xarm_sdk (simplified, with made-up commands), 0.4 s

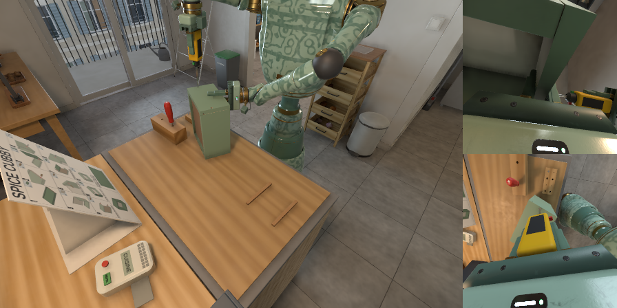R 472 -220 415, 2 -2 -100, -97 -25 -2, 42. L 494 -136 251, 69 -73 0, 0 0 100, 16. Base. Camera 1082 458 704, -56 -46 -68, -63 77 -1
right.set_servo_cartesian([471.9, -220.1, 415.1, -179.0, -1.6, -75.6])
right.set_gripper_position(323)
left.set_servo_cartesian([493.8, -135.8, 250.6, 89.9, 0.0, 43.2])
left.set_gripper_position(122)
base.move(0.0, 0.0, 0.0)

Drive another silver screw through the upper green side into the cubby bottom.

right.set_servo_cartesian([471.9, -220.6, 402.0, -179.6, -1.0, -76.2])
right.set_gripper_position(244)
left.set_servo_cartesian([493.6, -136.1, 250.0, 89.7, -0.1, 43.2])
left.set_gripper_position(3)
base.move(0.0, -0.1, 0.0)
